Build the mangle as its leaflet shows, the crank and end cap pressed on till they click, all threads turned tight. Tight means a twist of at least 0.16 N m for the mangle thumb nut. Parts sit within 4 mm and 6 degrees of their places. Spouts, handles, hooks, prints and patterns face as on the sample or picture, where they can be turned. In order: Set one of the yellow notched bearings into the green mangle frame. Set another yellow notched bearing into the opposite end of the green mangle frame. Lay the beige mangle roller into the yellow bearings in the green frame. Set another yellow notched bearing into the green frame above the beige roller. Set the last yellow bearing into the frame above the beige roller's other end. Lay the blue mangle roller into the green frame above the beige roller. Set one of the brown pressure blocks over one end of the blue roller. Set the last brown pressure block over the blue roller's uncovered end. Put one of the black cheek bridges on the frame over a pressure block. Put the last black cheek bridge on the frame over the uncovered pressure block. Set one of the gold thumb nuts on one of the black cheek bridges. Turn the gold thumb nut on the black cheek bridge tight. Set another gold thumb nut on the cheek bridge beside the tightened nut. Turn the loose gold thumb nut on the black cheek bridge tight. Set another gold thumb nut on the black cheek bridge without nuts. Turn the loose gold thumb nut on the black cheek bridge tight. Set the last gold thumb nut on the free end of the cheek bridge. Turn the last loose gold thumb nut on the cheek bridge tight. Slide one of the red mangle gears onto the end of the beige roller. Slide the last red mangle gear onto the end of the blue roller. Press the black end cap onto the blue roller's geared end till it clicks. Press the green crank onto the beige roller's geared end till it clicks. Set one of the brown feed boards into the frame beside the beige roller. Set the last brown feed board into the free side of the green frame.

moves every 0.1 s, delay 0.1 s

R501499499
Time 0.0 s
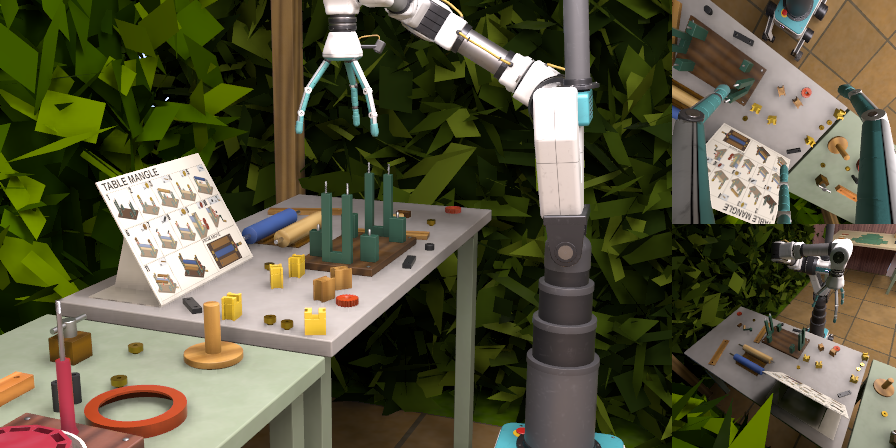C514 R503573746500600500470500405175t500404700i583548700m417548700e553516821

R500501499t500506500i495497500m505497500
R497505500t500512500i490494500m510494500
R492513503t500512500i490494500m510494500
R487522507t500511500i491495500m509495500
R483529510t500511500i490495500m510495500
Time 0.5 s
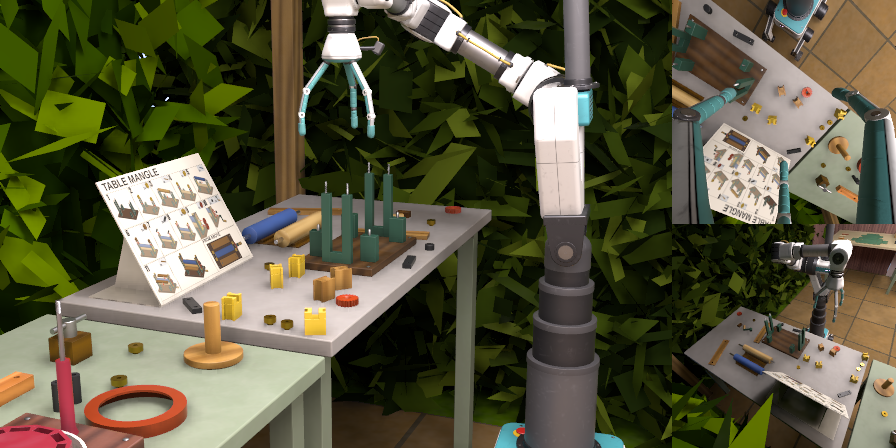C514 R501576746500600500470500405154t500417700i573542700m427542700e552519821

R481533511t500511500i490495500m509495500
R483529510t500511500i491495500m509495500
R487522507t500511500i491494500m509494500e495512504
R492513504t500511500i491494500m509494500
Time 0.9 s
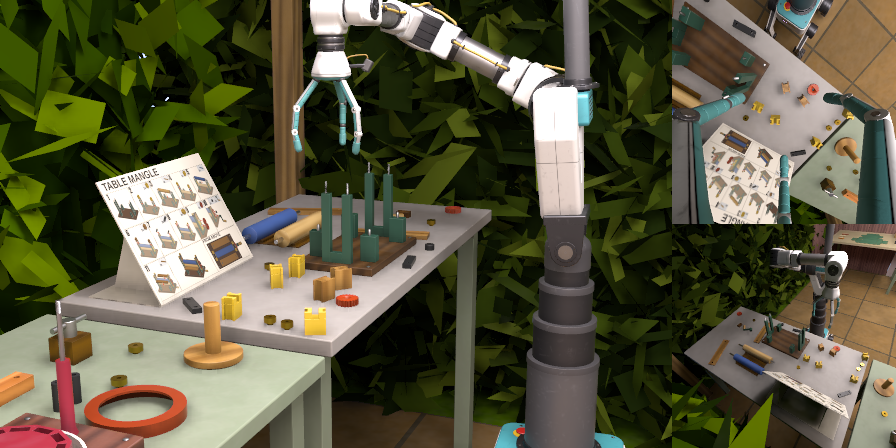C514 R495586750500600500470500405127t500431700i561535700m439535700e550525823

Rt500511500i490494500m510494500
Rt500511500i490494500m510495500
Rt500511500i490494500m510495500
Rt500511500i490494500m510494500
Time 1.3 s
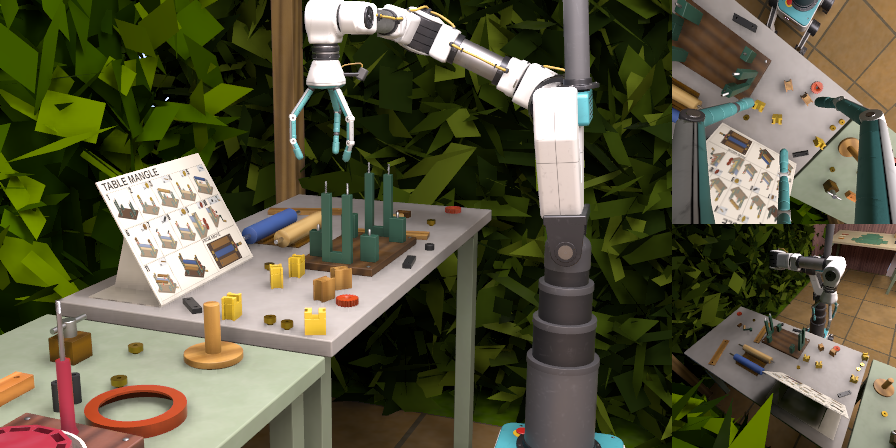C514 R493588751500600500470500405098t500446700i548528700m451528700e549525824

Rt500512500i490494500m510494500
Rt500512500i490494500m510494500
Rt500511500i489494500m510494500
R501498498t500505500i495498500m505497500
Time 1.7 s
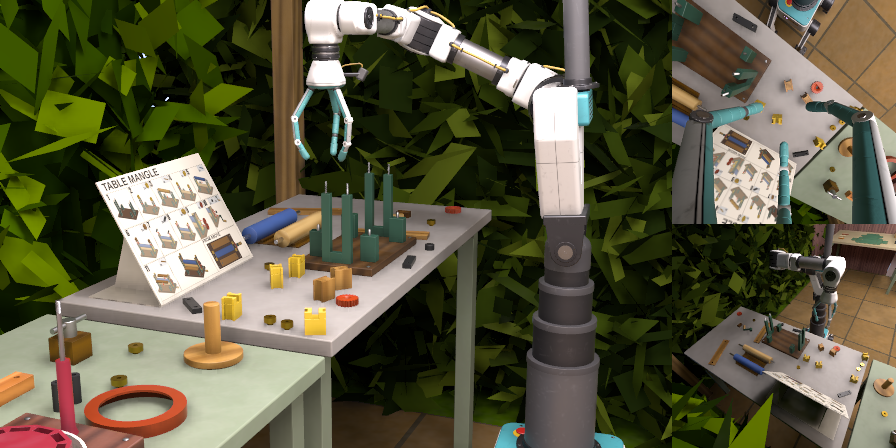C514 R493588751500600500470500405068t500461700i536520700m464521700e549525824

R502498497t500503500i496498500m505497500
Rt500505499i495497499m505497499
Rt500510498i488493497m512493497
Rt500499500i500499500m501500500
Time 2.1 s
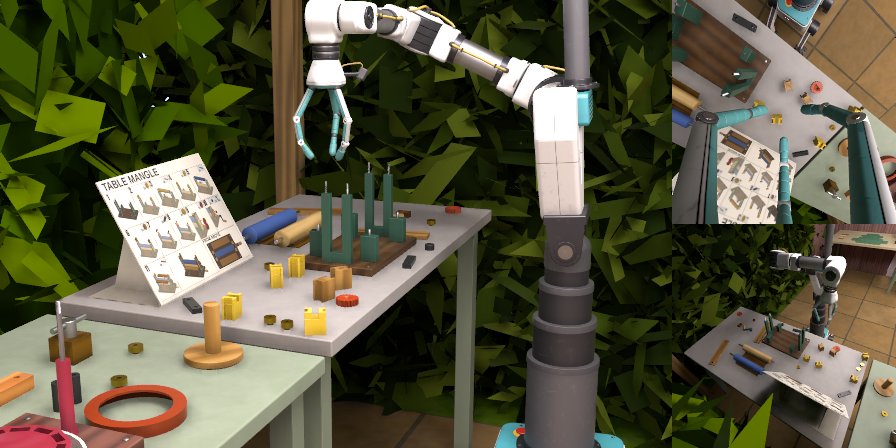C514 R494588751500600500470500405053t500468699i528516699m471517699e549525823

Ri504502501m497502501
Rt500494501
hold
R501495499e496507501
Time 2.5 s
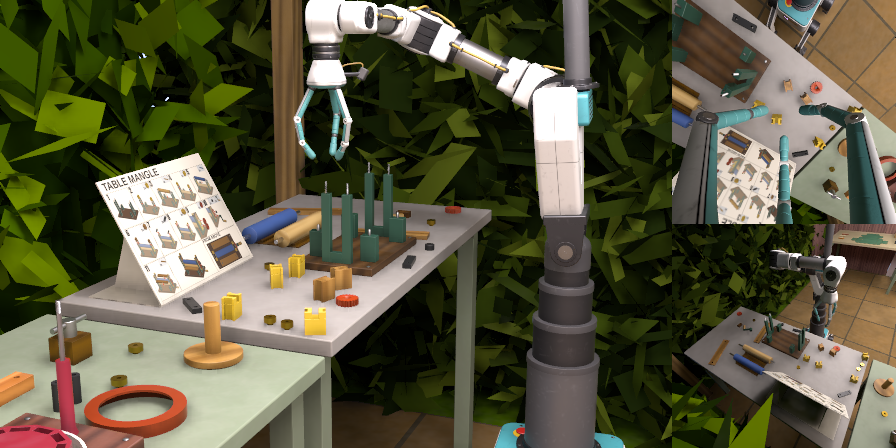C514 R494588751500600500470500405055t500466700i530517700m471517700e549525823

R501488498e494510501
R501480498e493508500
R501473498e494503498
R501468499e495497497
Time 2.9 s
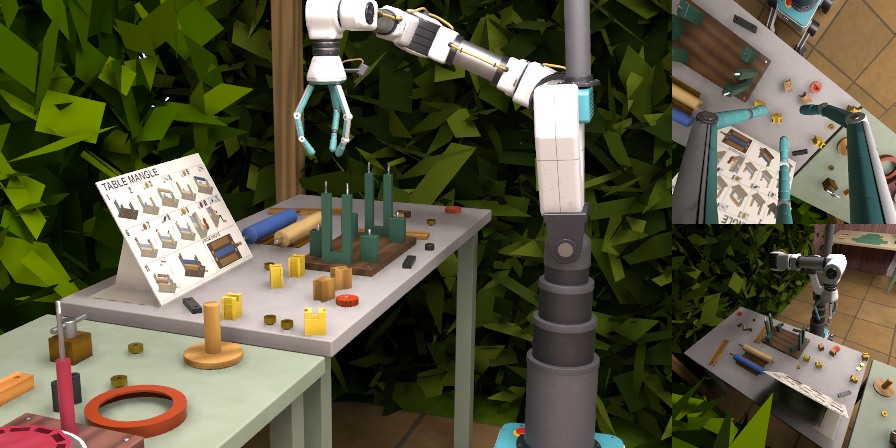C514 R494584751500600500470500405056t500466700i530517700m471517700e548527823

R501466499e497493496
R501468499e498490495
R501474499e498489496
R501474498e499487496
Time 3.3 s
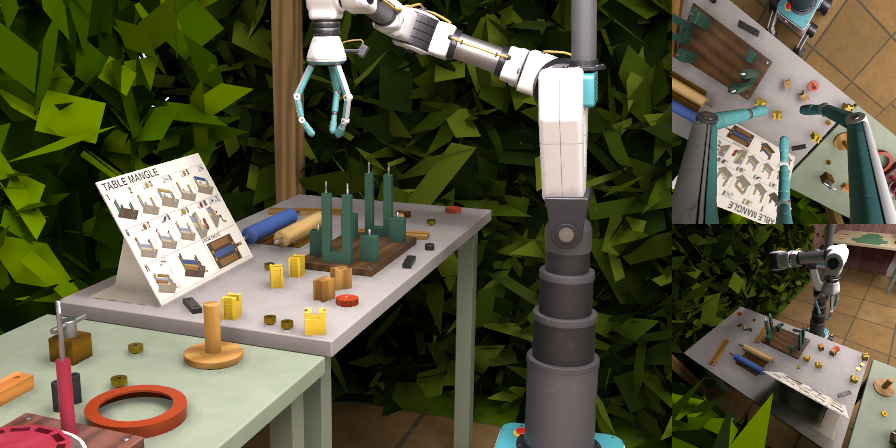C514 R494572751500600499470500405056t500466700i530517700m471517700e547523822

R501474498e499486496
R501474498e499486496
R500476499e499487497
R500477499e499487497
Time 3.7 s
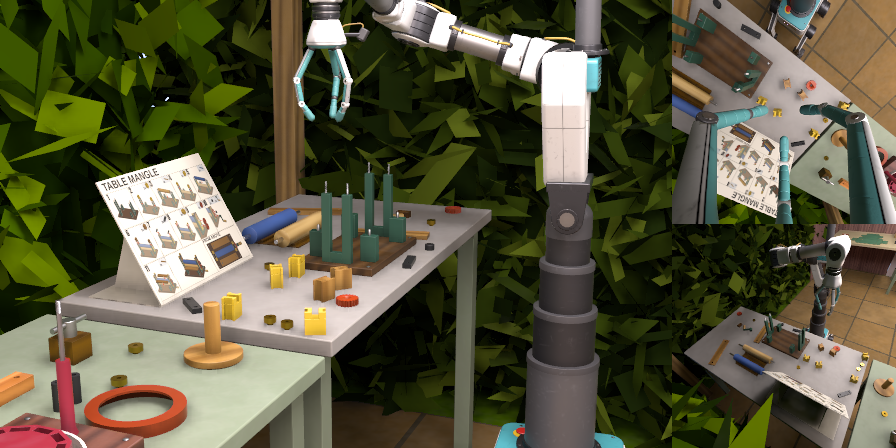C514 R494565751500600500470500405056t500466700i530517700m471517700e547519821

R500479499e499487498
R501478499e498487497
R501476498e498486497
R500472498e498485496
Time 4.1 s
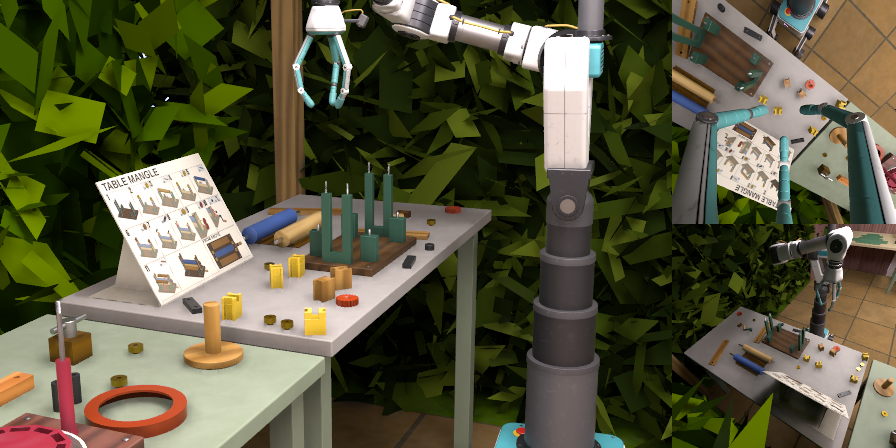C514 R494558751500600500470500405056t500466700i530517700m471517700e547514820

R501473498e498485496
R501475498e497487496
R501478499e497489497
R501482499e497493498
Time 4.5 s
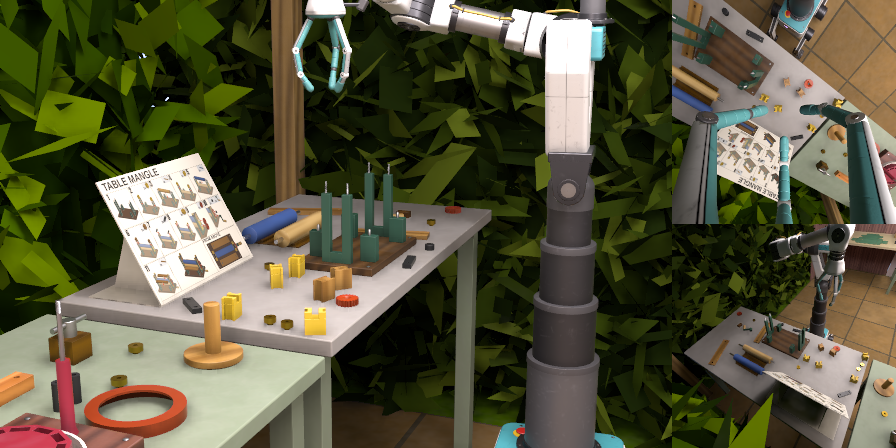C514 R494550751500600500470500405056t500466700i530517700m471517700e546509819

R500488499e497498497
Re498503498
hold
hold
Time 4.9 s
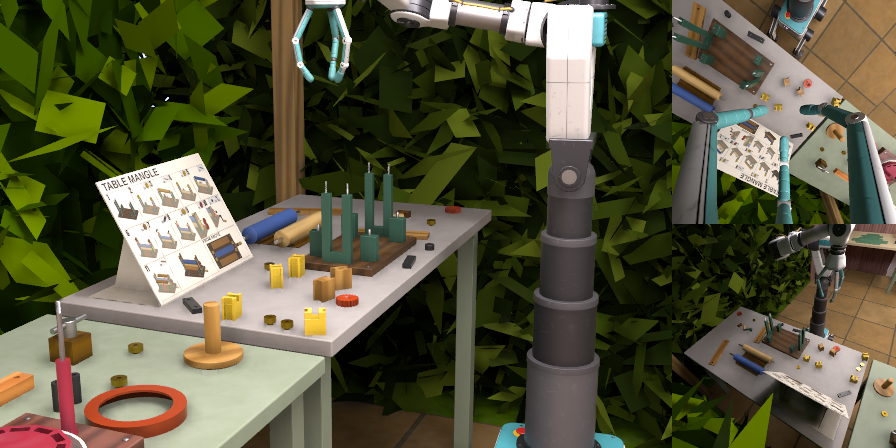C514 R493546751500600500470500405056t500466700i530517700m471517700e545509818

hold
hold
B503504502
B510512506
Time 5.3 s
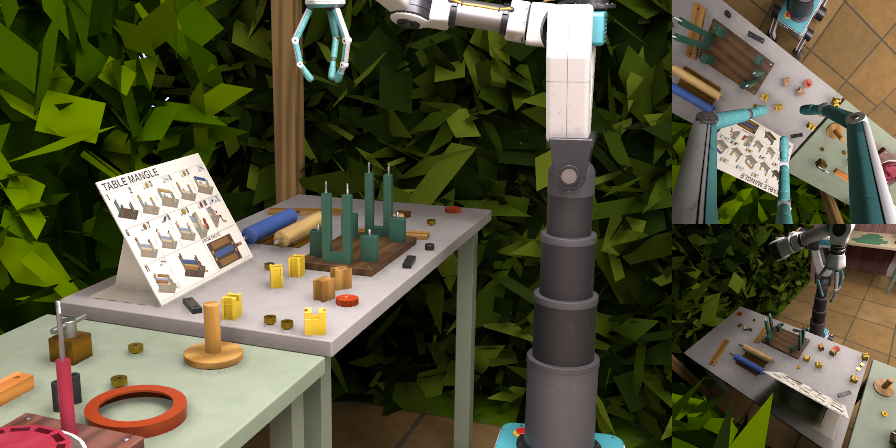C514 R493546750500600499470499405056t500466700i530517700m471517700e544509818

R500499497 B519523511
B527533515
B534542519
B539548522
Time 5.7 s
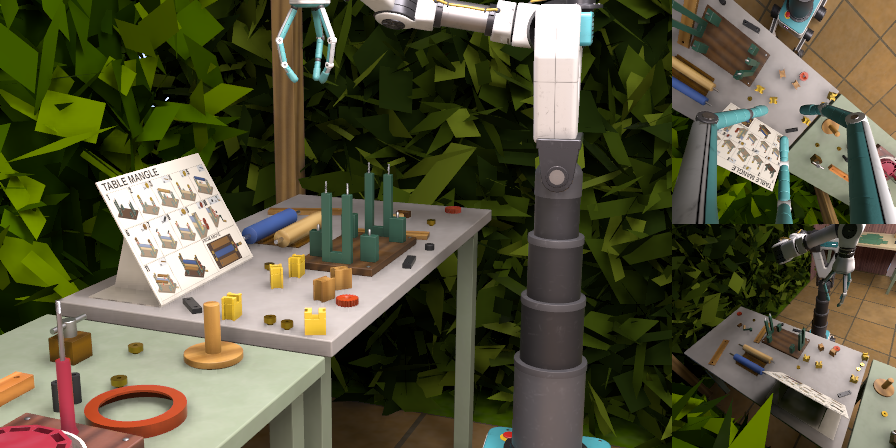C514 R481546737500600499474499404056t500466700i530517700m471517700e528509804

B541551524
B541550524
B538546523
B534540520
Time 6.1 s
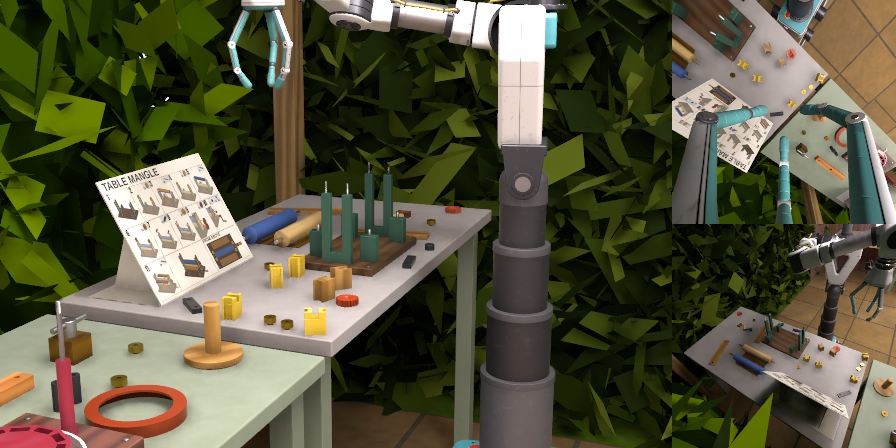C514 R459546710500600500480500402056t500466700i530517700m471517700e503509783

B527532516
B520523512
B510512507
hold
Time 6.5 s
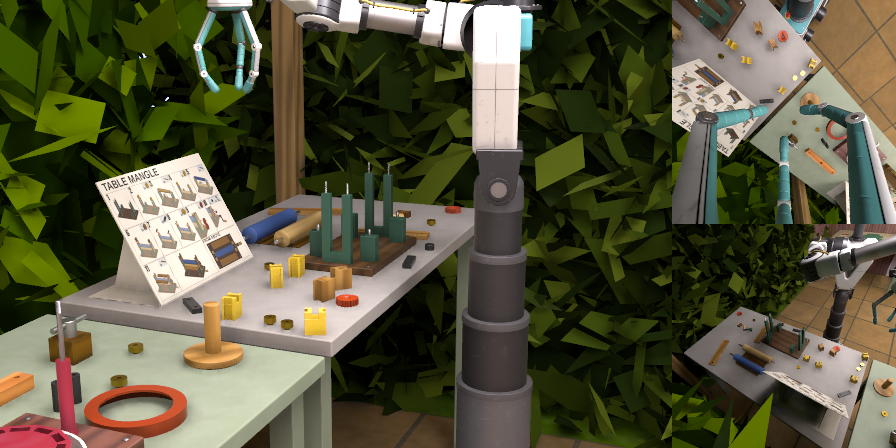C514 R449546696500600500484500401056t500466700i530517700m471517700e491509773

hold
hold
hold
hold
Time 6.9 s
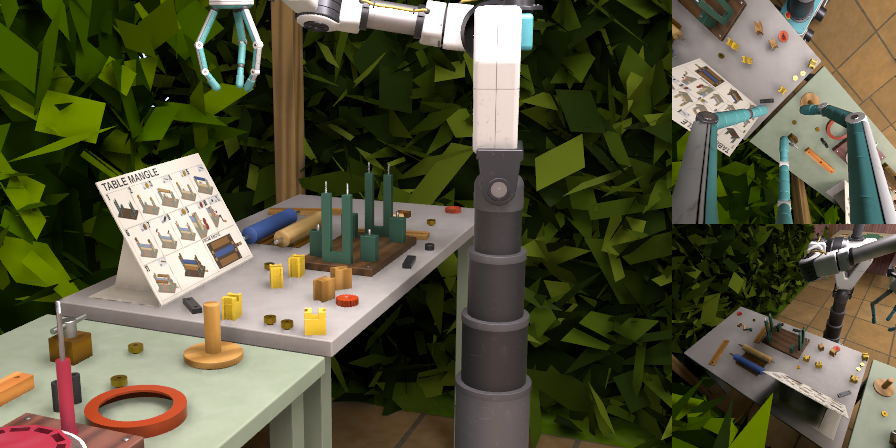C514 R450546699500600499484499401056t500466700i530517700m471517700e491509774

hold
hold
hold
hold
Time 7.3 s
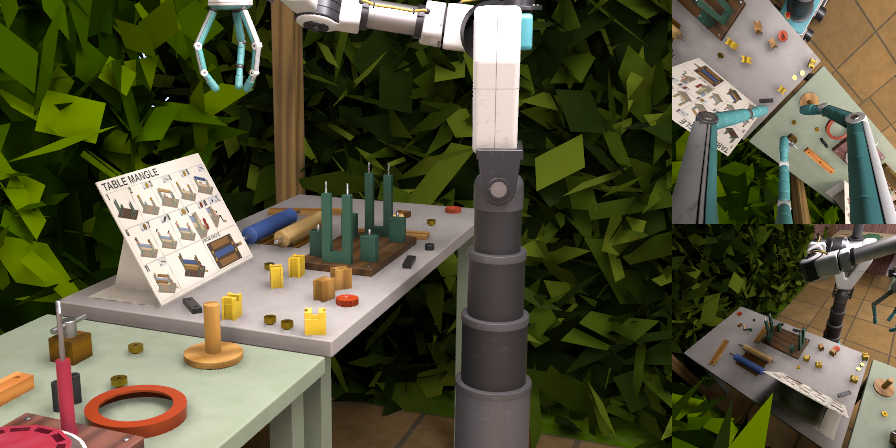C514 R450546698500600500484500401056t500466700i530517700m471517700e491509772

hold
hold
R501499498
R500498497500501502500
R499496495500502504500
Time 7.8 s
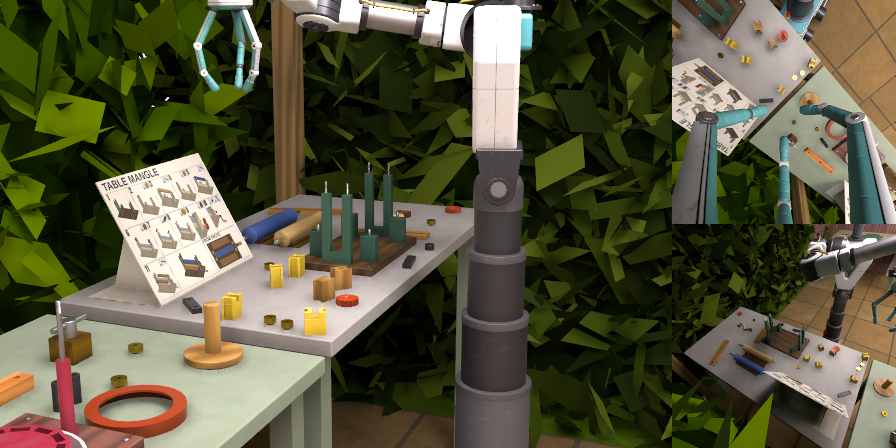C514 R450546698500600500484500401056t500466700i530517700m471517700e491509772

R498494493499503507500e501491502
R496492490499504510500e503486505
R495489487498505513500e504481506
R494486484497505515500e506476508
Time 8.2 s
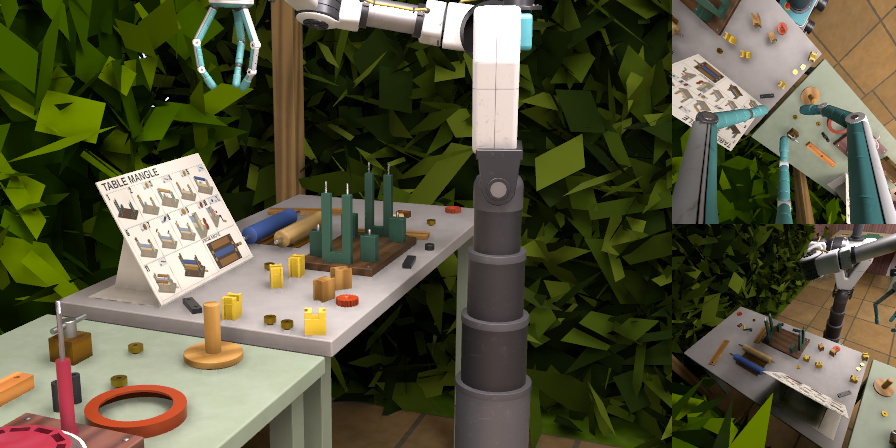C514 R448544696492600499480497402056t500466700i530517700m471517700e492505774

R494485481495505517500e507473509
R494483479494505519500e510468512
R495483478492505521500e511468513
R497482477491504522500e514464515
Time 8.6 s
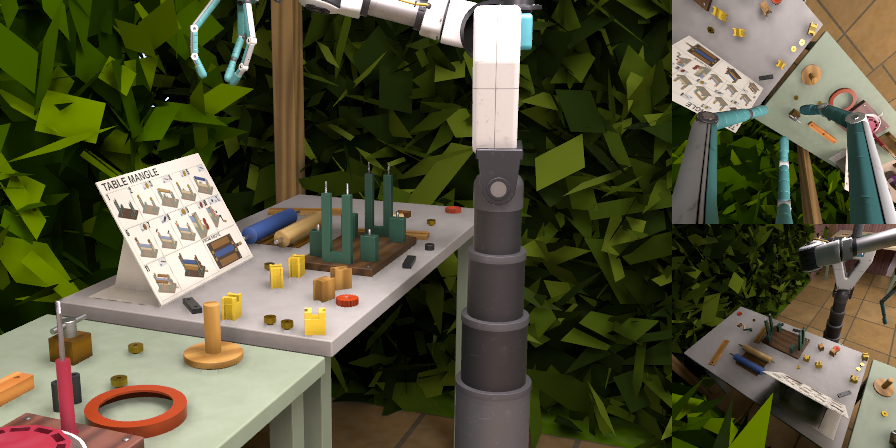C514 R444540690473596495476488404056t500466700i530517700m471517700e494495777

R502483475489503522500e517461516
R505484475488501521500e520458516
R510487475486499519500e523457518
R513489477484497517500e526459521
